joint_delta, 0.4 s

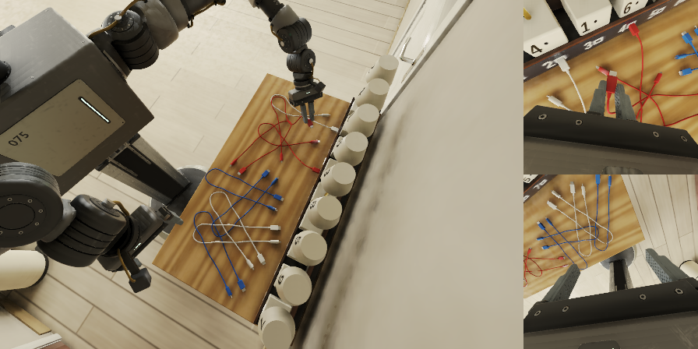R joints 124 6 -101 102 -75 32 -172, 456 -31 1210, 0 0 -100, 0 -100 0, 110. L joints 83 93 -110 99 -32 8 -109, 437 582 958, 51 -25 -82, -44 -90 1, 16. Torso joints 825. Camera 668 110 1728, -26 23 -94, 74 67 -4

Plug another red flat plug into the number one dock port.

R500499499498500500498500 L455504483388609452668484
